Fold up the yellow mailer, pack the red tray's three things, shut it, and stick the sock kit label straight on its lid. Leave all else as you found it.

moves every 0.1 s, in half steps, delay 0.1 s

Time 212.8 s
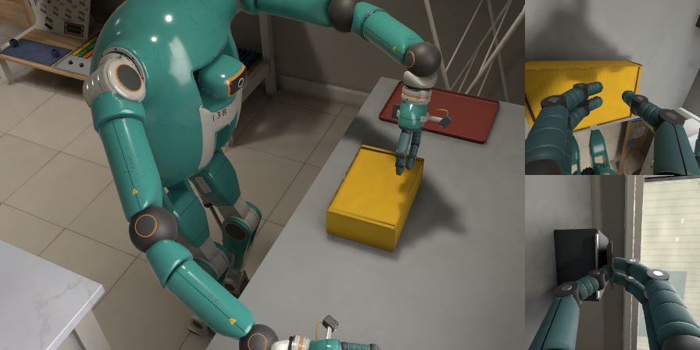C543 R535739376597508477508400498000t500493644i512507646m488506646e428709439 L559720489483593467458463417026t500522645i512479646m488479647e537673576

R494448515500500490500
R496452527
R498464551501498502500
R501480580502496506500
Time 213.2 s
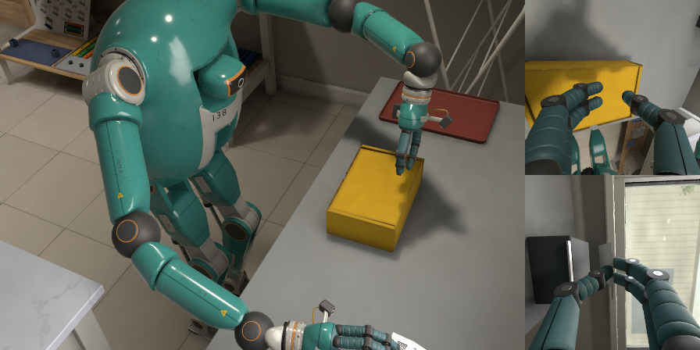C543 R533728379597501477501400499000t500493644i512507646m488506646e419709437 L559721489483593467458463417026t500522645i512479646m488479647e537673576

R502492600504496507500
R503498611505498506500
R506500614505498506500
R507498616504496507500
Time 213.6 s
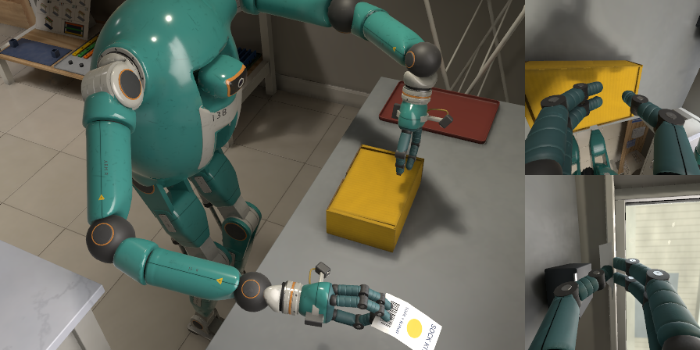C543 R534725399597506478506400497000t500493644i512507646m488506646e407710436 L559721489483593467458463417026t500522645i512479646m488479647e537673576

R504498616504496507500
R503500614505496509500
R505500613505496509500
R503498611504498507500e509512508
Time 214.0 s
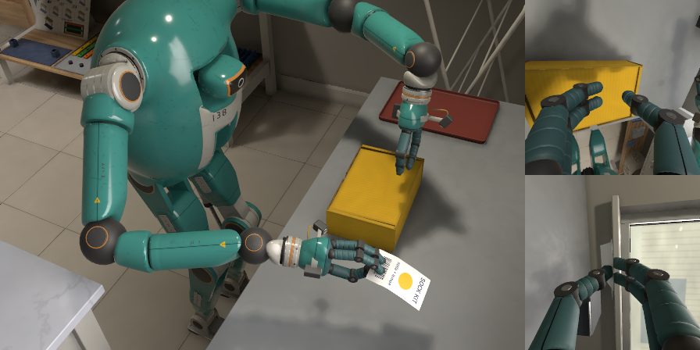C543 R535724424597513481512401494000t500493644i512507646m488506646e403713438 L559721489483593467458463417026t500522645i512479646m488479647e537673576

R503500614504498507500e516518510
R505498613505498506500e526522512
R503500611506496508500e532526517
R503496611505496509500e539528522
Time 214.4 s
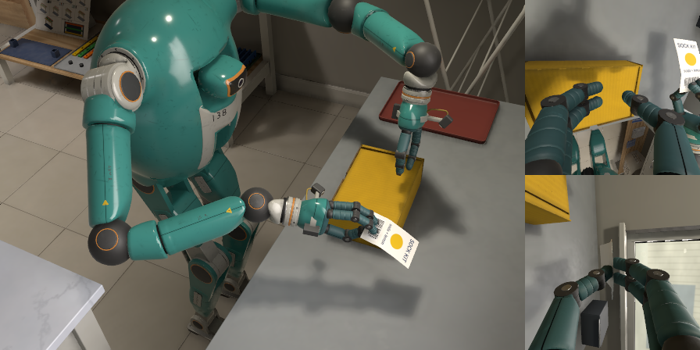C543 R536724449597519482518402491000t500493644i512507646m488506646e407717440 L559721489483593467458463417026t500522645i512479646m488479647e537673576

R503498611505498509500e547530529
R505498610504498507500e552532535
R505498610504498507500e557534541
R505498613504498507500e561534548
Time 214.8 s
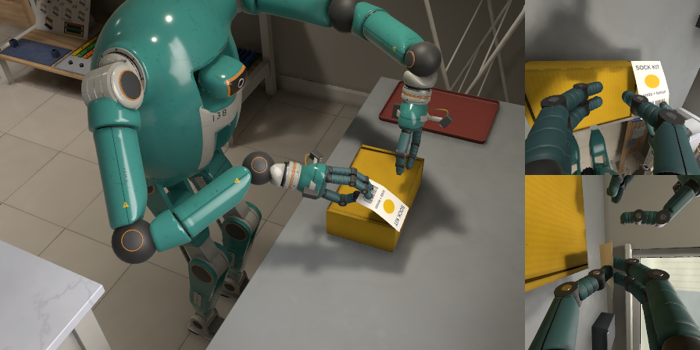C543 R536724473596526485524404488000t500493644i512507646m488506646e416724447 L559720489483593467458463417026t500522645i512479646m488479647e537673576

R505500613505498509500e564532556
R504498603504498507500e561526556
R502500563
R501500520501498502500
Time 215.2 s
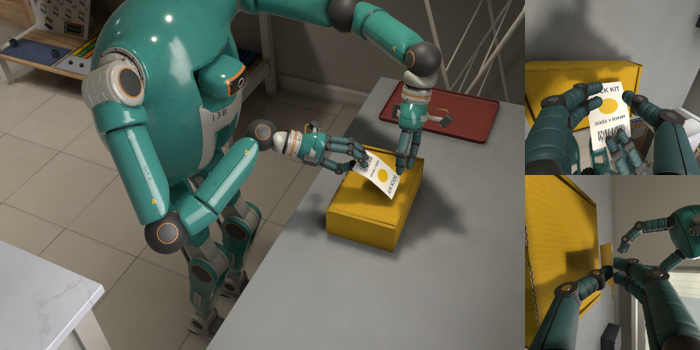C543 R537724498594532487530406485000t500493644i512507646m488506646e430731458 L559720489483593467458463417026t500522645i512479646m488479647e537673576

R500498500
hold
R500502500501500502500
R504514502502500506500
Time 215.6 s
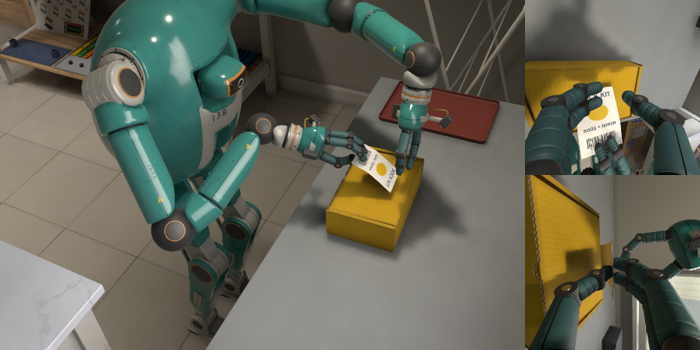C543 R537723500594532488531406485000t500493644i512507646m488506646e432732460 L559721489483593467458463417026t500522645i512479646m488479647e537673576

R507524502505502509500 L498502501
R507528502506502513500 L496514501
R506526501508500516500 L494526499
R506520498511500520500 L492532499
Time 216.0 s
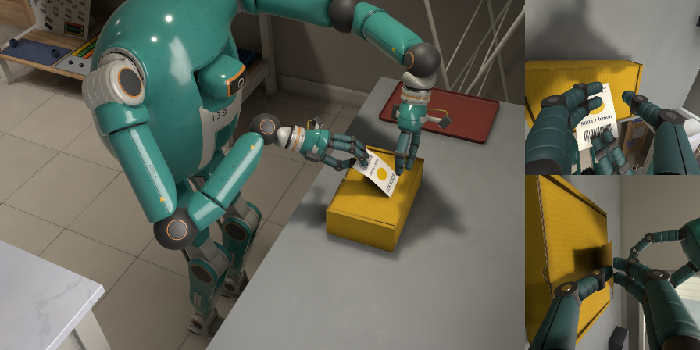C543 R538728501591539488537409482000t500493644i512507646m488506646e433732461 L558722489483593467458463417026t500522645i512479646m488479647e538674576

R505520496511500522500 L492528499
R507518496511500522500 L494518499
R507516496509500521500
R503510497506500513500
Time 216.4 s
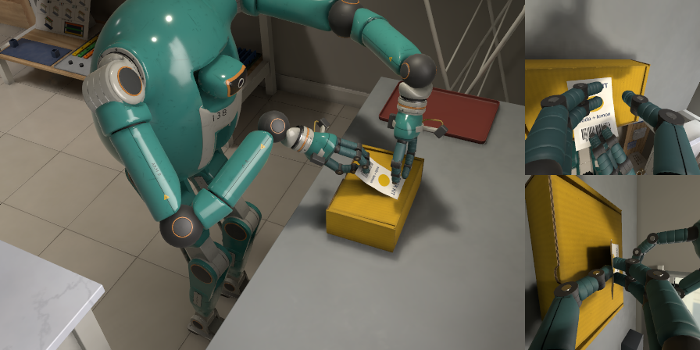C543 R540733501584553493550417475000t500493644i512507646m488506646e437730461 L557727489483593467458463417026t500522645i512479646m488479647e538677577

hold
hold
R500500500
L498502501
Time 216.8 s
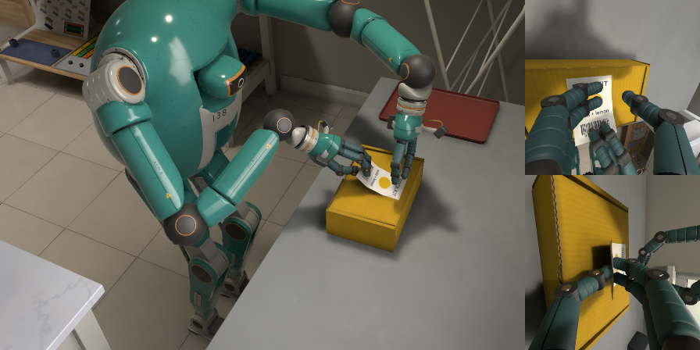C543 R540734500581559494555421472000t500493644i512507646m488506646e439729460 L557727489483593467458463417026t500522645i512479646m488479647e537677577

R500502500500502500500 L494512502
R501502502 L490524503
R503502500500502500500 L490530503
R504500499 L493528504
